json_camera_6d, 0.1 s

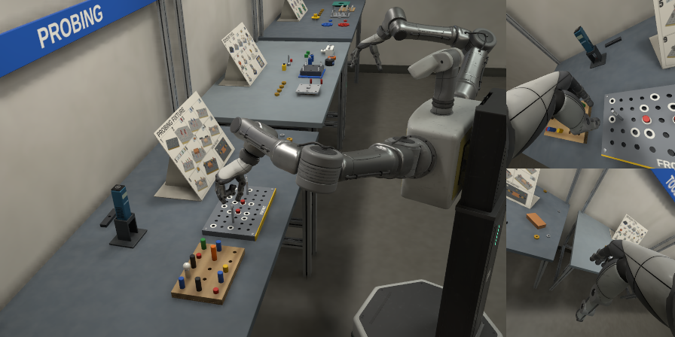R 484 -438 2186, 5 87 48, -81 -24 53, 104, tips 9 -10 133, 25 112 135, 7 113 135, -11 113 131. L -71 96 1619, 5 87 48, 97 -16 19, 14, tips 15 -29 134, 17 -73 136, 7 -45 78, -11 -43 71. Base. Camera 1000, -5 -87 -48
{"right": {"position": [0.484, -0.438, 2.186], "rotation": [-0.577, 0.422, -0.699, -0.815, -0.240, 0.527], "gripper": 0.104, "thumb": [0.009, -0.010, 0.133], "index": [0.025, 0.112, 0.135], "middle": [0.007, 0.113, 0.135], "ring": [-0.011, 0.113, 0.131]}, "left": {"position": [-0.071, 0.096, 1.619], "rotation": [-0.245, -0.459, 0.854, 0.968, -0.165, 0.190], "gripper": 0.014, "thumb": [0.015, -0.029, 0.134], "index": [0.017, -0.073, 0.136], "middle": [0.007, -0.045, 0.078], "ring": [-0.011, -0.043, 0.071]}, "base": [0.000, 0.000, 0.000]}

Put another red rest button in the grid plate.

{"right": {"position": [0.484, -0.438, 2.187], "rotation": [-0.577, 0.422, -0.699, -0.815, -0.241, 0.527], "gripper": 0.104, "thumb": [0.009, -0.010, 0.133], "index": [0.025, 0.112, 0.135], "middle": [0.007, 0.113, 0.135], "ring": [-0.011, 0.113, 0.131]}, "left": {"position": [-0.078, 0.120, 1.574], "rotation": [-0.297, -0.449, 0.843, 0.953, -0.190, 0.235], "gripper": 0.015, "thumb": [0.015, -0.029, 0.134], "index": [0.016, -0.072, 0.136], "middle": [0.007, -0.046, 0.079], "ring": [-0.011, -0.044, 0.070]}, "base": [0.000, 0.000, 0.000]}
